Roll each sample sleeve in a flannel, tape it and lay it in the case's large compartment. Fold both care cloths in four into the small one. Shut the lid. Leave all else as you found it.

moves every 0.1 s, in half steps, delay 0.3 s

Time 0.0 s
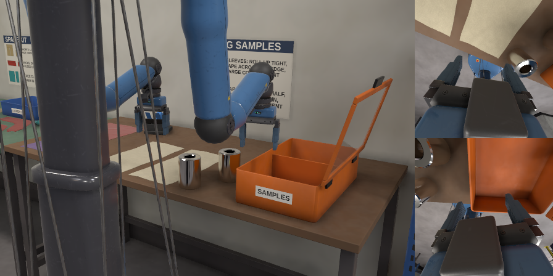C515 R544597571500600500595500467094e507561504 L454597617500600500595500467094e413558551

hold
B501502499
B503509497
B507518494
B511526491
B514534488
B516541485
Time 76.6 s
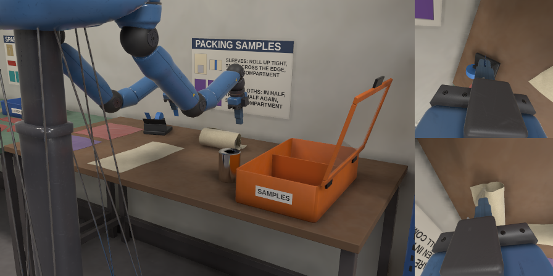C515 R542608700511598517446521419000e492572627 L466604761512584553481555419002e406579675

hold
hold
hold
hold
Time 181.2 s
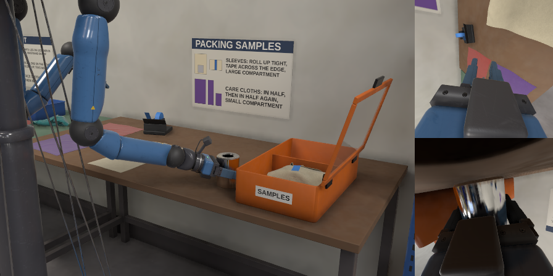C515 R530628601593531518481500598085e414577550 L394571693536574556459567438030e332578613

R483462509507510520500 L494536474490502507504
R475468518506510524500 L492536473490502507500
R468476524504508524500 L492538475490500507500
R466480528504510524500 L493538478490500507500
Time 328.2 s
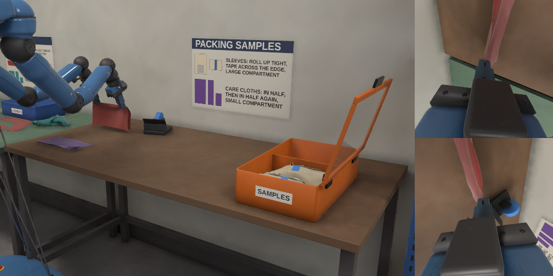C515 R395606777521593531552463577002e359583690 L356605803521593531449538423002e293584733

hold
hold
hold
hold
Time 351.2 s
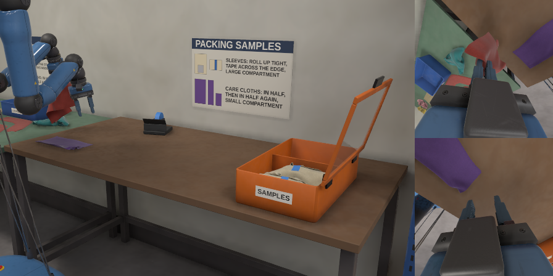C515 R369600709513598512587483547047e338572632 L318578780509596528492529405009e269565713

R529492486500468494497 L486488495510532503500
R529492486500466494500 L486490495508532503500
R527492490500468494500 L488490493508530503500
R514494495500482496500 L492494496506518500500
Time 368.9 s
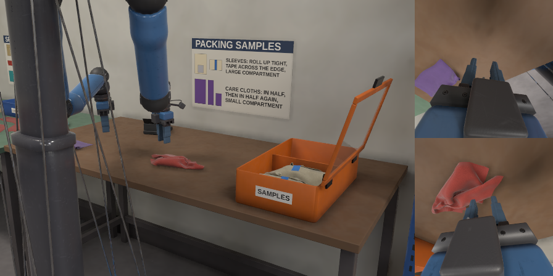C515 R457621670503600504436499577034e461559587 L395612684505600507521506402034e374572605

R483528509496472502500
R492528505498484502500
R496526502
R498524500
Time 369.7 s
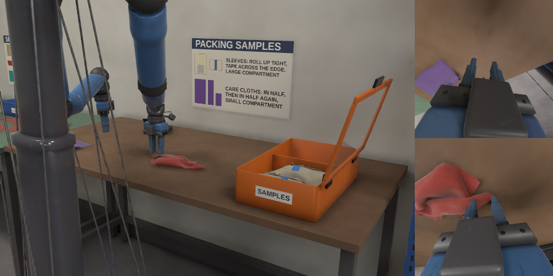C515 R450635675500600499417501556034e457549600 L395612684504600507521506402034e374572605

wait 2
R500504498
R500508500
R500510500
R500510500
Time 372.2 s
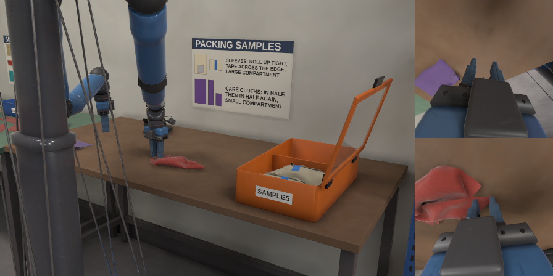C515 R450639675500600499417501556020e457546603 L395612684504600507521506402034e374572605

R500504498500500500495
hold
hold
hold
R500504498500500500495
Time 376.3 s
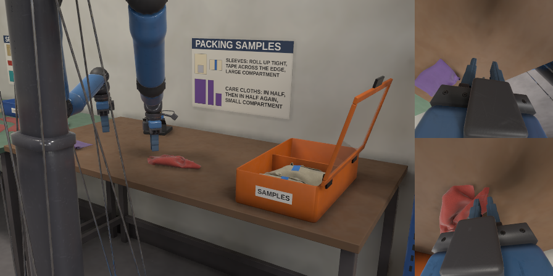C515 R448631676500600499474501597022e456549600 L395612684504600507521506402034e374572605

R498498500500532500505
R496498498500532500500
R496498498500532500500
R496500498500532500500
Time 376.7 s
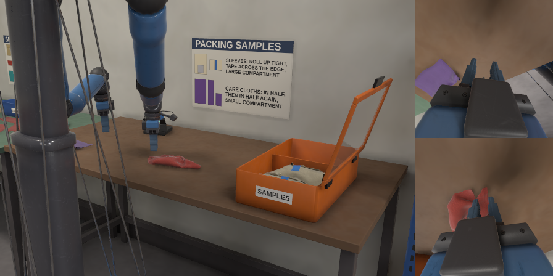C515 R447631676500600499499501600027e456549600 L395612684504600507521506402034e374572605

R496498500500532500505
R496498500500532500500
R498500498500530500500
R498500498500518500500
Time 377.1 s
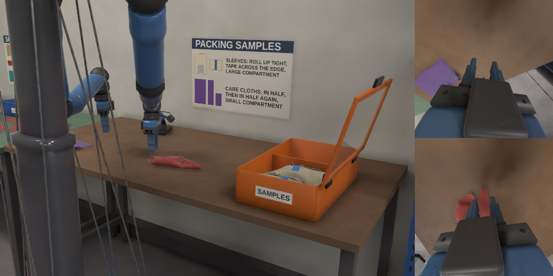C515 R446631675500600499524501597032e456550600 L395612684504600507521506402034e374572605

R500500500500506500500
R500498500
hold
hold
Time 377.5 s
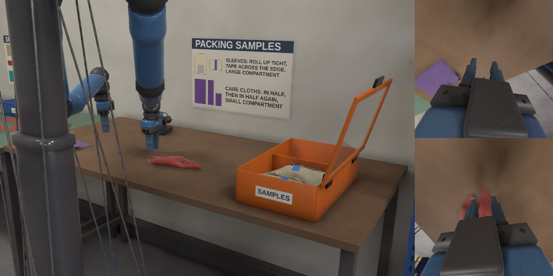C515 R446631675500600499541501591032e455550599 L395612684504600507521506402034e374572605

R502512500502504498500
R504522502504510498500
R502522502504512498500
R502520502504512498500
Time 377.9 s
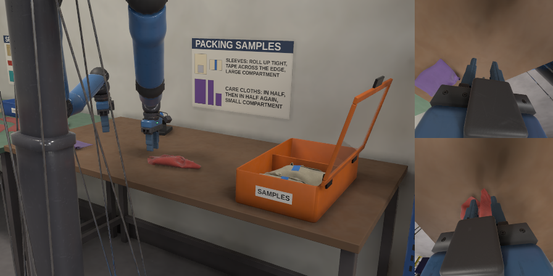C515 R446631675500600499541500591032e455550599 L395612684504600507521506402034e374572605

R502518502504512496500
R502514502504512496500
R500512500
R500510500
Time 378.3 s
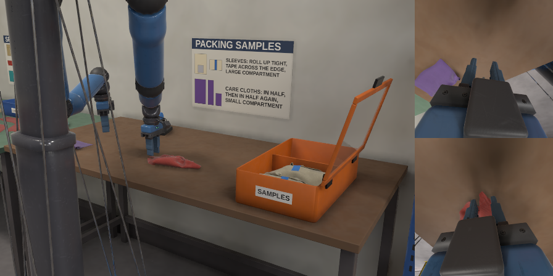C515 R446636676502600502549497587032e455549600 L395612684504600507521506402034e374572605

R500508500
R500506500
R500504500
hold
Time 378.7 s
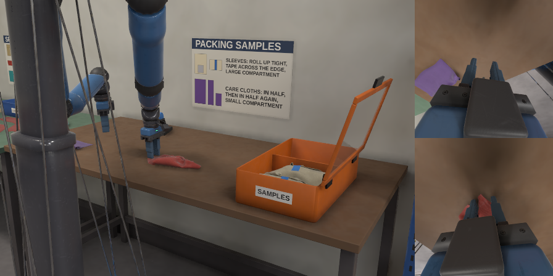C515 R446639676503600504553495585032e455548601 L395612684504600507521506402034e374572605

hold
R500502500500500500493
hold
hold
R500502500500500500504
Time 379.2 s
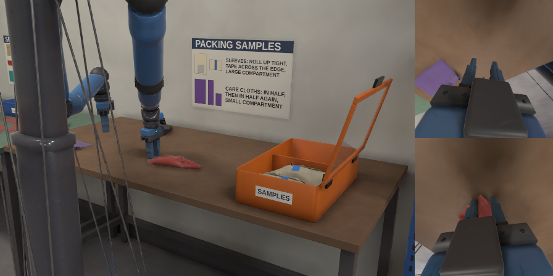C515 R446639676503600503553495585032e454547602 L395612684505600507521506402034e374572605

hold
hold
hold
R500502498502500500494
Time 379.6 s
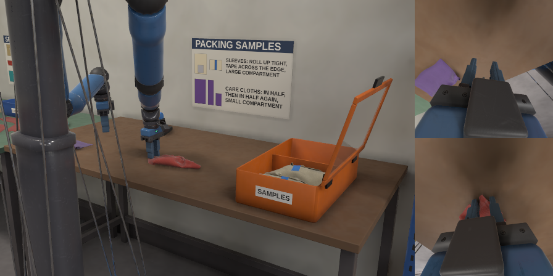C515 R446639676503600503553496585025e454547602 L395612684504600507521506402034e374572605

hold
hold
hold
hold
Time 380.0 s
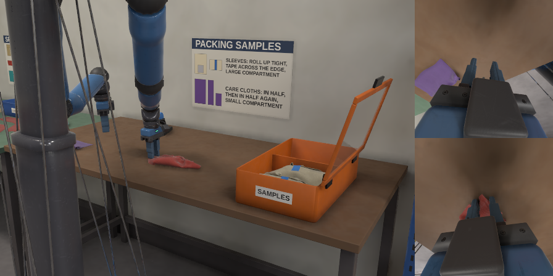C515 R446639676503600504553495585026e455548602 L395612684504600507521506402034e374572605

hold
R502502500500500500495
hold
hold
R500502500
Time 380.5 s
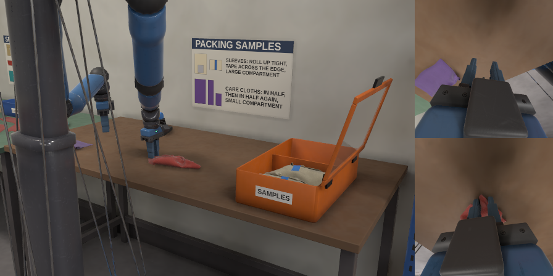C515 R446639676503600504553495585020e455548601 L395612684505600507521506402034e374572605

R500502500500500500495
hold
hold
hold
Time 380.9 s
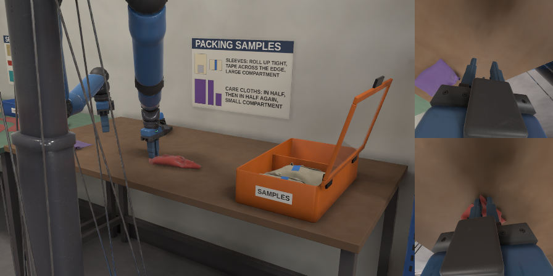C515 R447639676503600504553495585011e455548602 L395612684505600507521506402034e374572605

R500502500500500500497
hold
hold
hold
R500504500500500500495
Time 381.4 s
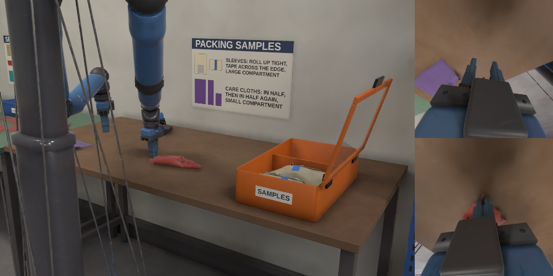C515 R447639676503600503553495585006e455547602 L395612684505600507521506402034e374572605

hold
hold
R500504498
hold
hold
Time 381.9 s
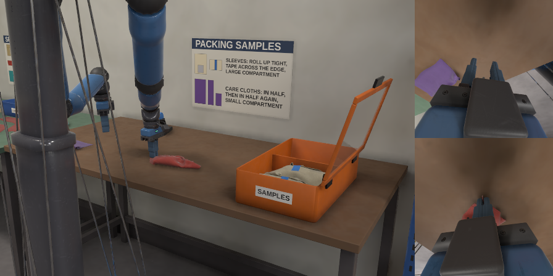C515 R447639676503600503553495585004e454547602 L395612684505600507521506402034e374572605

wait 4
R502486500502506500500
R504470502506514498500
R506464506506516496500
R507468508506518496500
R513472511508524499500
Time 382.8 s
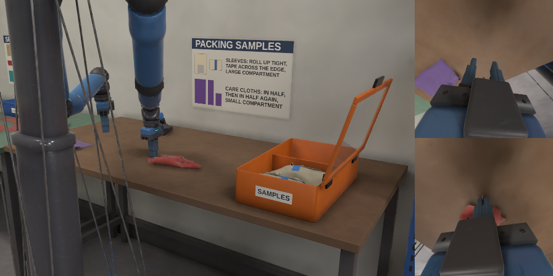C515 R447637676504600505556494583004e455548601 L395612684505600507521506402034e374572605

R521474513510530499500
R531476516510532499500
R539478516510532501500 L504500498
R545480517512534501500 L516504493498500502500
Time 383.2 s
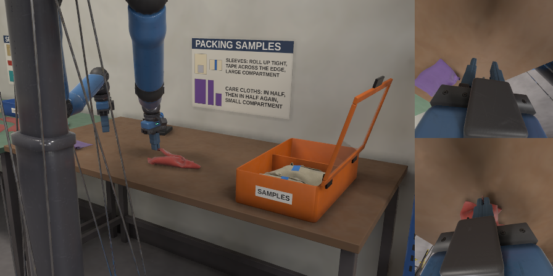C515 R449630678507599510568488572004e455552596 L395612684505600507521506402034e374572605

R549484517512534499500 L531508486
R549490515510534499500 L539508482
R545492513510532499500 L539510480498500500500
R542494509510532501500 L537510482498500502500
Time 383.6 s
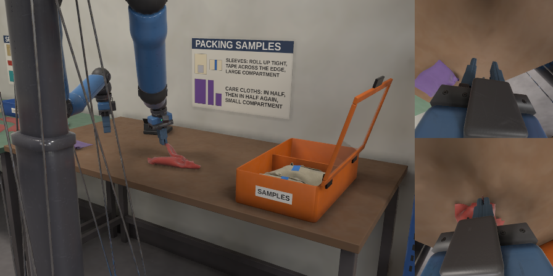C515 R458626682510598516584483551004e458554594 L398613683504600506521505402034e374572605

R538498506510530503500 L537510482498500502500
R538500506512528505500 L539508482
R538500504512528505500 L539508482498500500500
R538500502510528505500 L539510482
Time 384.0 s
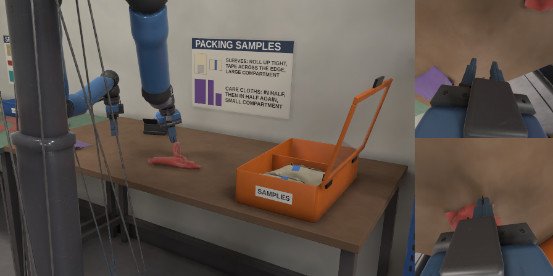C515 R468624685514597520594480527004e461554594 L406615679502600505521504402034e375572604

R538500502510528503500 L539510482498500500500
R538500500510528503500 L539508482496500500500
R538500498510530505500 L537508482
R538502498510530505500 L537510480498500502500
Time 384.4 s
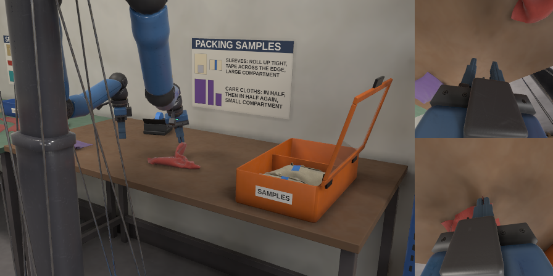C515 R477624686516596525598483505004e464555592 L415617675502600504521503402034e375572604

R540502497510528505500 L539510480
R540502495512528505500 L539508482498500500500
R536502494510526503500 L535508484498500500500
R520502495506516500500 L521504489
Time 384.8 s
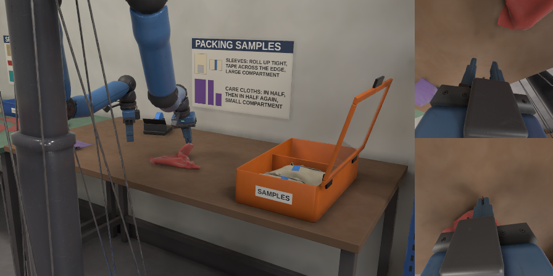C515 R485625685519594528597486481004e467557591 L424619671501600502521502402034e377571606

R506500500502506500500 L506502496
hold
hold
hold
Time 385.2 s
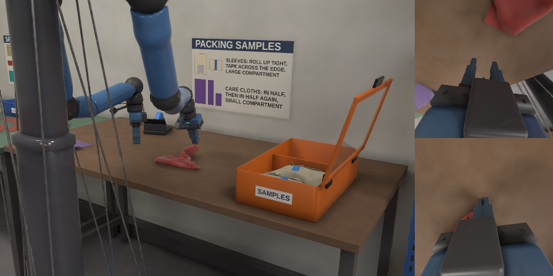C515 R491625684521593531593490466004e469558588 L430621669500600501521501402034e379571607

L526508506500516500500
L551516511500530500497
L555522514500534502500
L549524513500534500500
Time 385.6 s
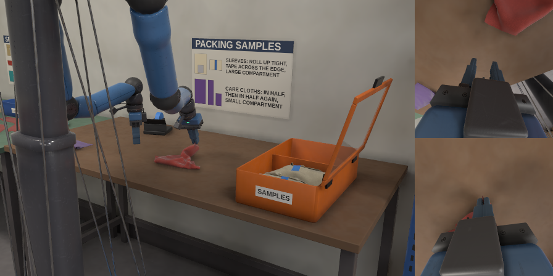C515 R491625685521593530593490466004e469558589 L430621669501600501519501402034e379571607

L544526509500534500496
L538528506500534500496
L530530504500532498500
L526530502500530498500
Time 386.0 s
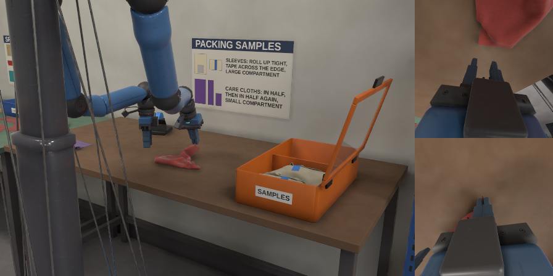C515 R492625685521593530593490466004e469558589 L442627672500600501493501400029e386570613

L522534499500520500500
L516536499
L508526499
L502514500
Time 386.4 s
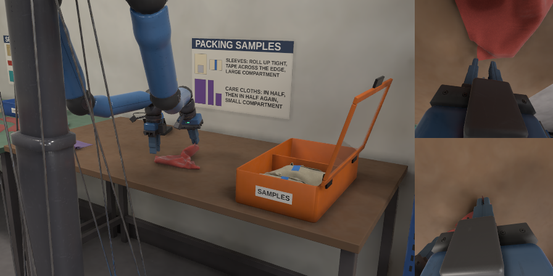C515 R491625685521593530593490466004e469558589 L449634672500600500470500405027e391568617

L500508500
L498504500
hold
hold
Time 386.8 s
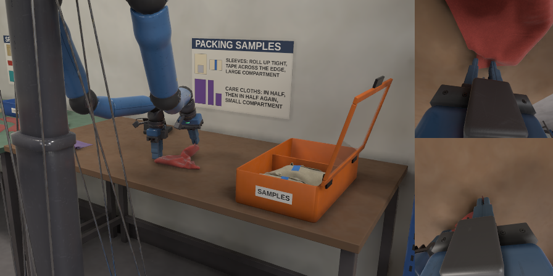C515 R491625685521593530593490466004e469558589 L450639673500600500468500405027e393568618

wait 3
L500502498
hold
hold
L500502500500500500493
hold
hold
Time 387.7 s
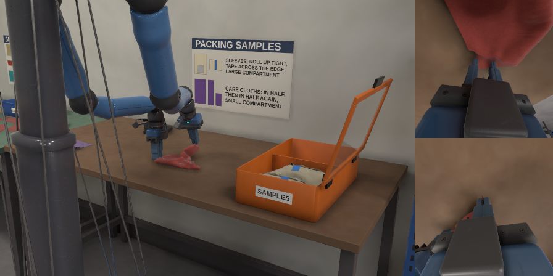C515 R491625685521593530593490466004e469558589 L450639672500600500469500405027e393568618

hold
L500502500502500500495
hold
L500502500500500500500
L500502500500500500495
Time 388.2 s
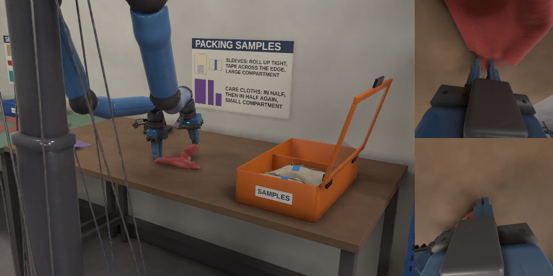C515 R491625685521593530593490466004e469558589 L450639672500600500469500405020e393568618

hold
L500502500500500500496
hold
L498502500500500500504
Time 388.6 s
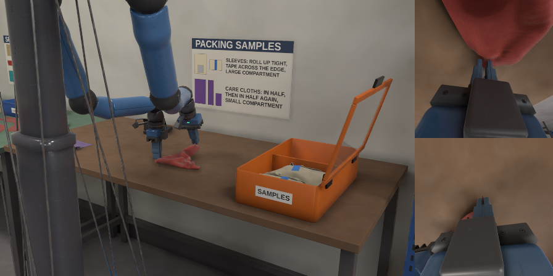C515 R491625685521593530593490466004e469558589 L450639672500600501469501405010e393568618

hold
hold
L500502500500500500495
hold
hold
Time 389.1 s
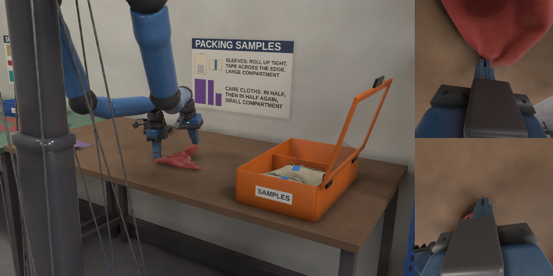C515 R491625685521593530593490466004e469558589 L450639672501600501469501405003e393568618

hold
hold
hold
hold
hold
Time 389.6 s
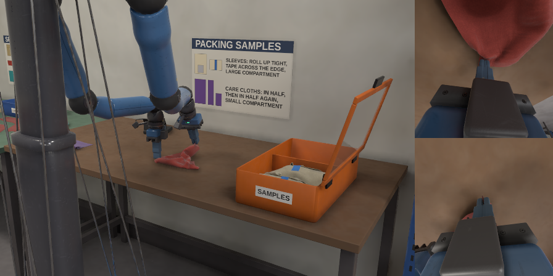C515 R491625685521593530593490466004e469558589 L450639672501600501469501405000e393568618

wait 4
R513504491502512504500
R525506482503522508500
R531508478503526510500
R531508478503526510500
R529508478503526508500
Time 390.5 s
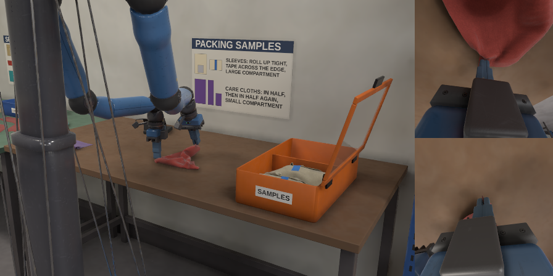C515 R493626683521593530591492460004e469558588 L450639672501600501469501405000e393568618

R529508480503528508500
R531508480503528508500
R527508482503524508500
R517504487502514504500
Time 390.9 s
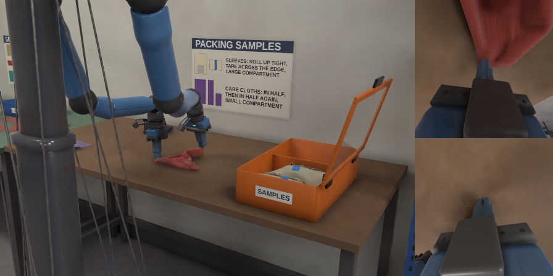C515 R500628678520594528582500443004e472560585 L450639672501600501469501405000e393568618

R506500496 L498498498
R502500500 L498480498
R500500500500500500500 L498462500500498500513
L498464498500490500500
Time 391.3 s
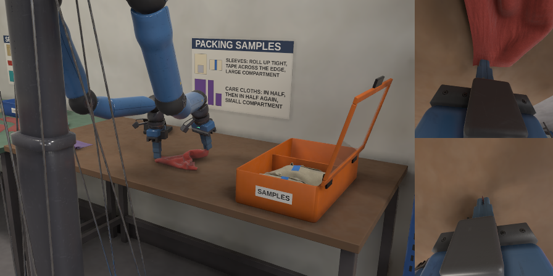C515 R505629675519594527573505431004e474561583 L451639672501600501469501405000e393568618

L500474496500482500525
L500480494500478500500
L501486490500478500538
L499490488500478500500
